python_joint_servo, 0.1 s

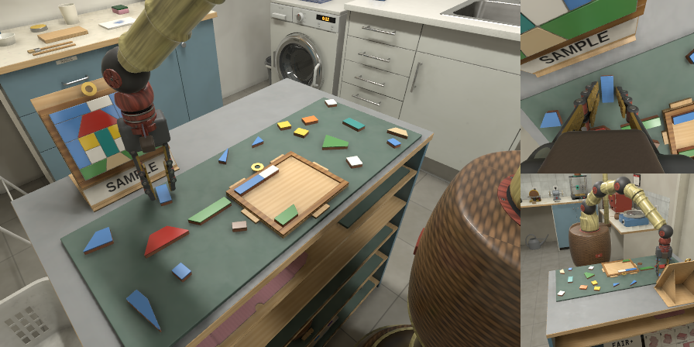R joints -16 48 21 60 0 50 47, 744 212 45, 1 0 -100, -50 -86 -1, 36. Torso joints 254. Camera 205 543 545, 46 -62 -63, -82 -57 -4
arm.servo_j([-0.287, 0.832, 0.372, 1.050, 0.003, 0.874, 0.814])
arm.gripper.move(0.036)
torso.move(0.254)

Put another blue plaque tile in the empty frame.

arm.servo_j([-0.288, 0.843, 0.376, 1.047, 0.002, 0.864, 0.815])
arm.gripper.move(0.023)
